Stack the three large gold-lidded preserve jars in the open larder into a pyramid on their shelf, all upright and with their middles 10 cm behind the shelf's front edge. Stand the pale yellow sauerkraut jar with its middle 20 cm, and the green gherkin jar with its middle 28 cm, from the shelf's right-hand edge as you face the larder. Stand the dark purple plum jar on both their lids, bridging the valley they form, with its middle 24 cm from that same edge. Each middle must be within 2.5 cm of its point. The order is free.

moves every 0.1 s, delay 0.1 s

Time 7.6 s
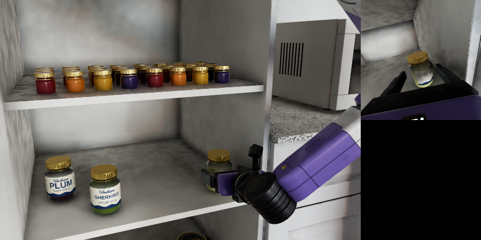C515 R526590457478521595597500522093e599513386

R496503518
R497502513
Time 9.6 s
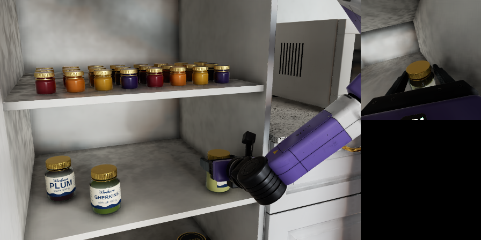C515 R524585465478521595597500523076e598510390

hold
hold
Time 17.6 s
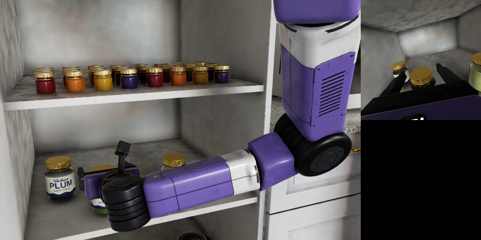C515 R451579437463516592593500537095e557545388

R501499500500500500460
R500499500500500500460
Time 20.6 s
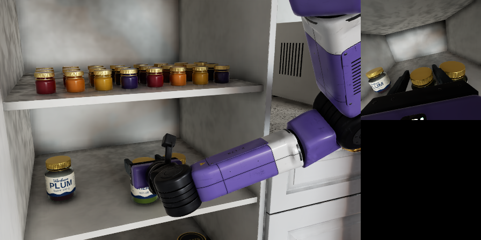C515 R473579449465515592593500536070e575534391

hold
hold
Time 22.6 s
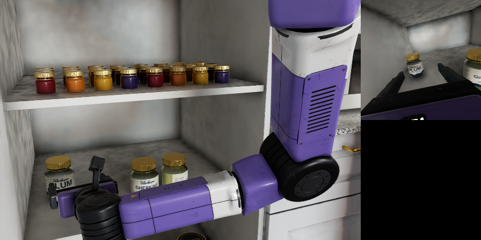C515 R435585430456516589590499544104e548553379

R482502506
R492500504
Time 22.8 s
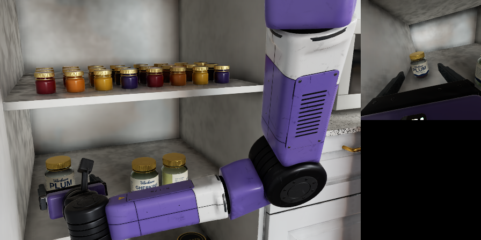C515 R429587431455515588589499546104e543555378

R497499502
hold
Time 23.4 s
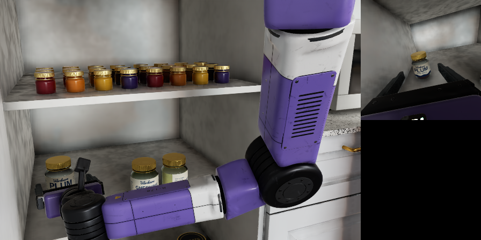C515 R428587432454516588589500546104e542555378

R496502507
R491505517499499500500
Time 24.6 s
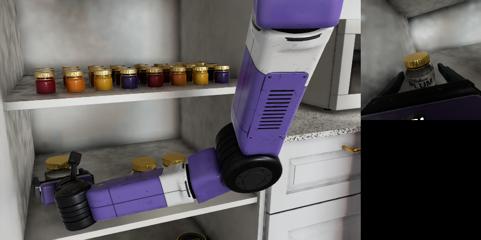C515 R416592453453516587588500547104e528552385

R501499500500500500460
R500499500500500500460
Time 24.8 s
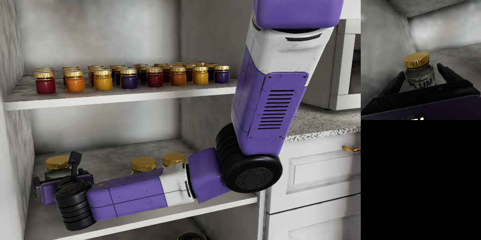C515 R417592453453516587588500547090e528552385

R500499499500500500460
R500499499500500500490
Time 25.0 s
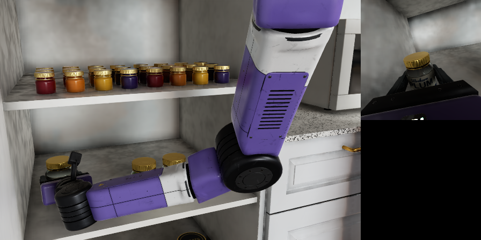C515 R417592453454516587588500547071e528552385

R500499499500500500490
R500498499500500500490
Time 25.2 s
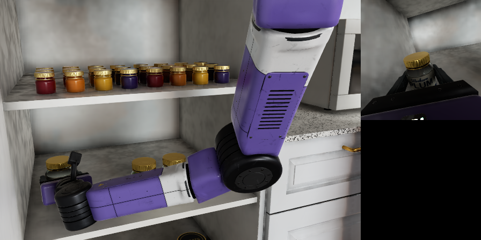C515 R417592453454516587588500547071e528552385

R500493499
R500487500
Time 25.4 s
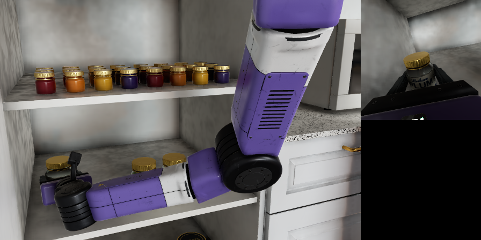C515 R417592453454517587588500547071e528552385

R501480501
R501477500
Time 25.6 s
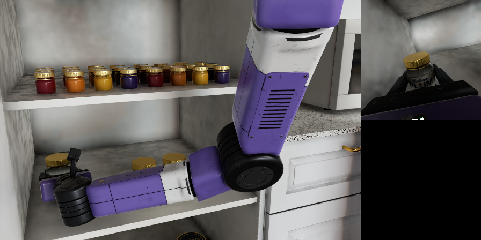C515 R417589453454517587588500547071e529552385

R501480500
R501485500
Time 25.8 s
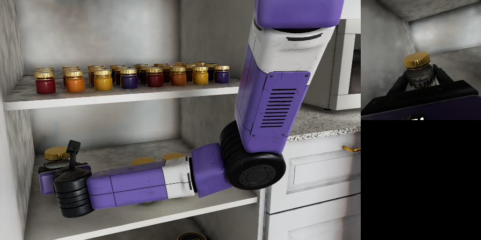C515 R417584453454517587588500547071e530551386

R500491500
hold
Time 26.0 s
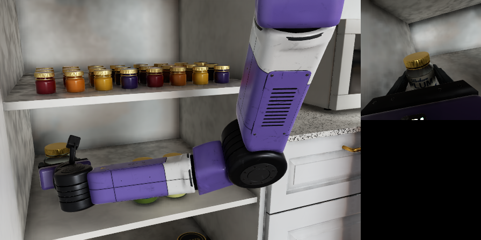C515 R417582453454517587588500547071e531551387

hold
hold
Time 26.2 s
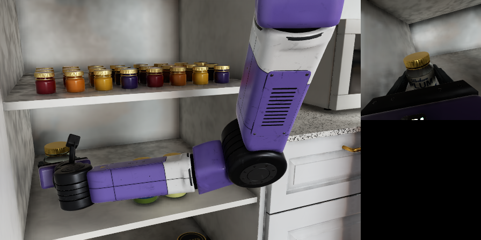C515 R417582453454517587588500547071e531551387

R508495493
R517491487
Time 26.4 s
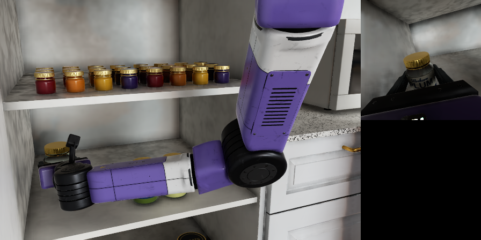C515 R417582453454517587588500547071e531551387

R528486483
R536481480501501501500
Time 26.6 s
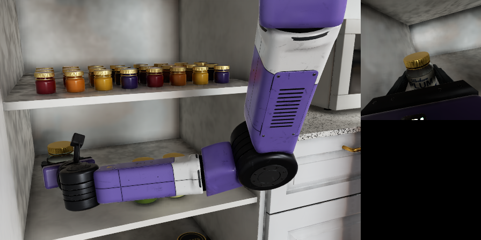C515 R421580450453517587588500547071e535551386

R541478480501502501500
R543477482500502500500
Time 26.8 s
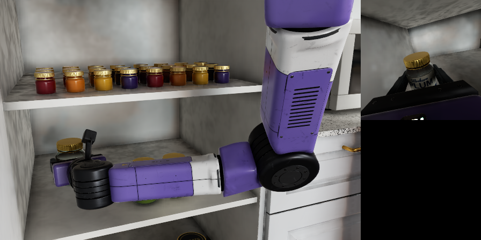C515 R430576445454516587588500547071e543551384

R545475488500502500500
R546473494500502500500
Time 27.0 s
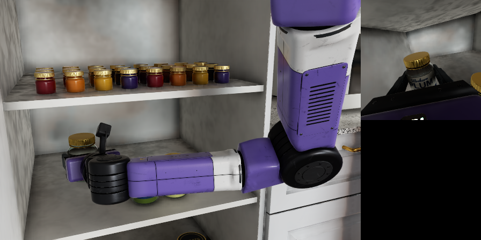C515 R439571441455517588589500546071e552549384

R546472501500503500500
R545473506501503500500
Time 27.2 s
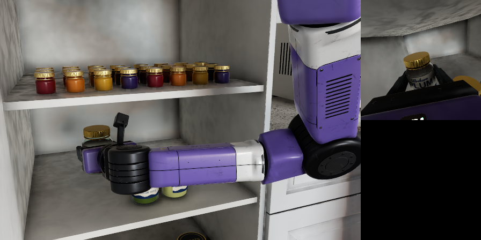C515 R449566440456517588589500545071e562546385

R546478511501503500500
R548484515500503500500
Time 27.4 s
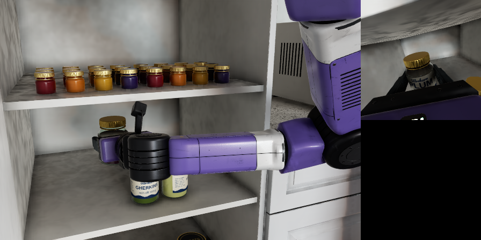C515 R459561442457516589590500543071e570541385

R547495520500503500500
R544505522501503500500
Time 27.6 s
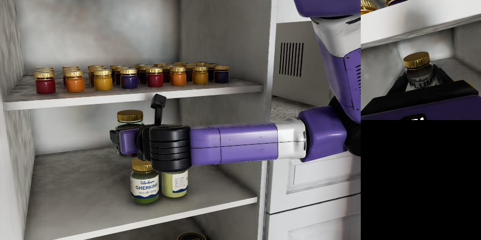C515 R469558445459517590591500541071e579536385

R535512519501503500500
R525514514500503500500
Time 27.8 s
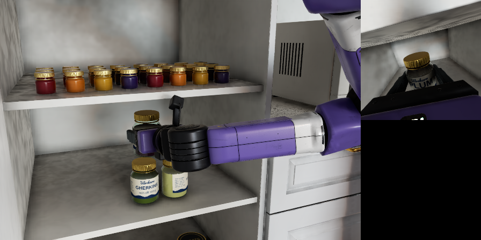C515 R478560450461516591592500540071e586531383

R513512508
R505509503500501500539
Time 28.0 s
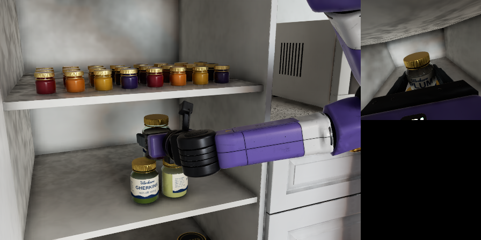C515 R482564453463516591593500538071e589529382

hold
hold
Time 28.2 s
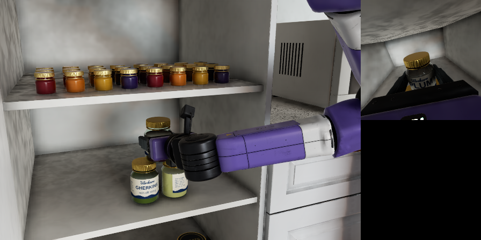C515 R483565453463516592593500537073e589530381

hold
hold
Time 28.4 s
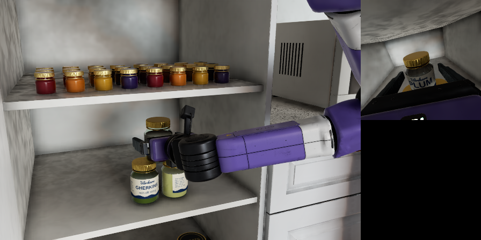C515 R483566453463516592593500537110e589530381

hold
hold
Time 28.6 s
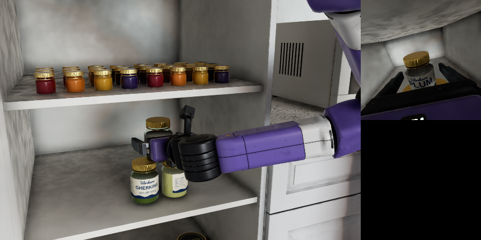C515 R483566453463516592593500537110e589530381

hold
R504499492
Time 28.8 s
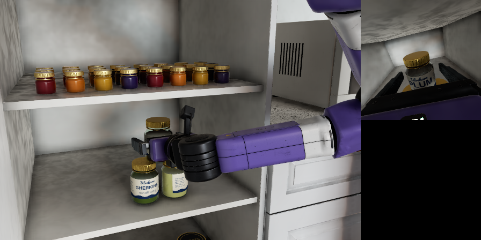C515 R483566453463516592593500537110e589530381

R507499483
R511499473
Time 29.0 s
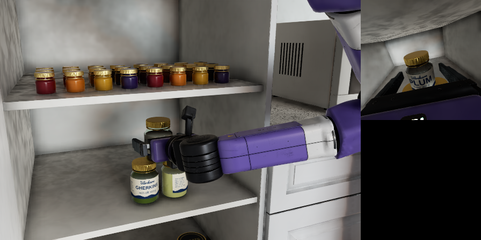C515 R484566451463516592593500537110e590530380

R514499466
R517499460e516494484
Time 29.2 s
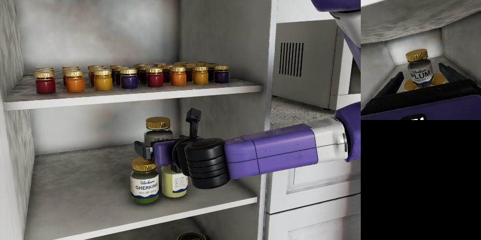C515 R486566444463516592593500537110e592530378

R517499457
R515499463
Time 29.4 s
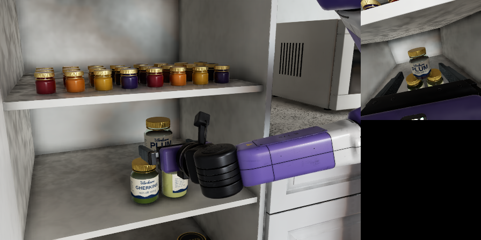C515 R490566435463516592593500537110e596528374

R512499472
R507499483
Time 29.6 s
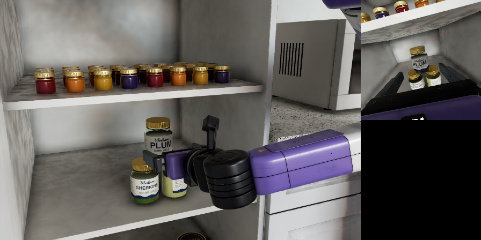C515 R493565428463516592593500537110e599527370

R503500492
R501500497
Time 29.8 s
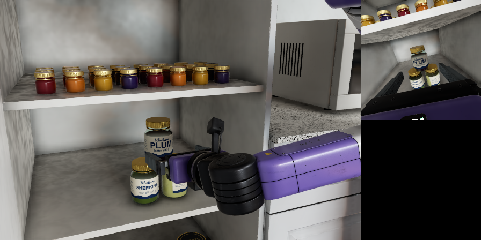C515 R495565425463516592593500537110e600527368

hold
hold
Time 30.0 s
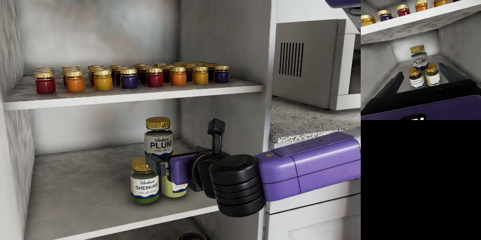C515 R495566424463516592593500537110e600527368

hold
hold
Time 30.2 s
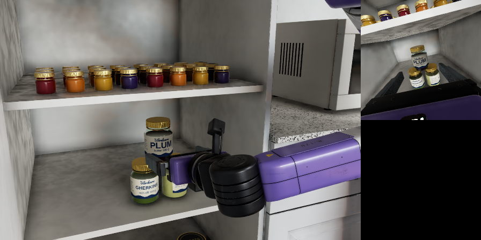C515 R495566424463516592593500537110e600527368

hold
hold
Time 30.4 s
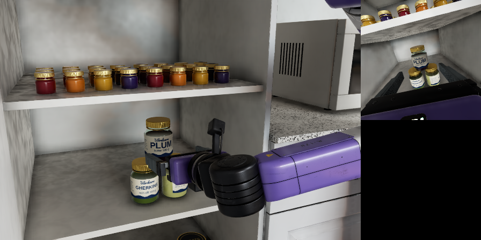C515 R495566424463516592593500537110e600527368

hold
hold
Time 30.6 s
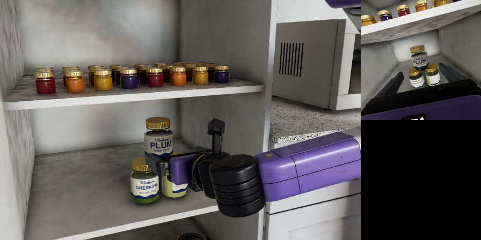C515 R495566424463516592593500537110e600527368

hold
hold
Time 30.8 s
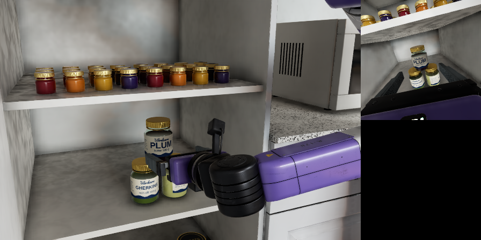C515 R495566424463516592593500537110e600527368

hold
hold
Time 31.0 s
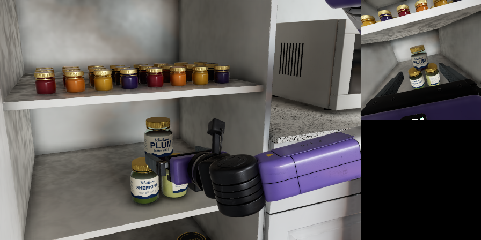C515 R495566424463516592593500537110e600527368

hold
hold
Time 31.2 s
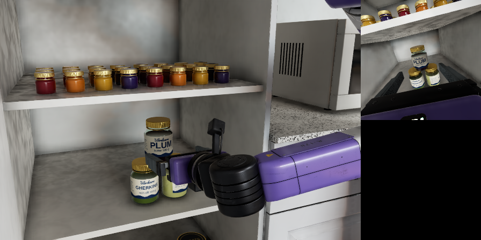C515 R495566424463516592593500537110e600527368

hold
hold
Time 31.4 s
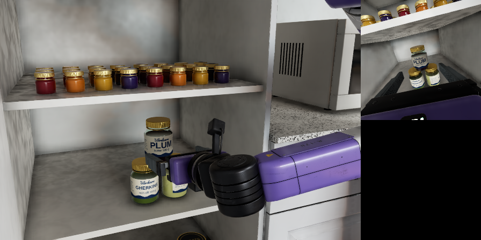C515 R495566424463516592593500537110e600527368

done
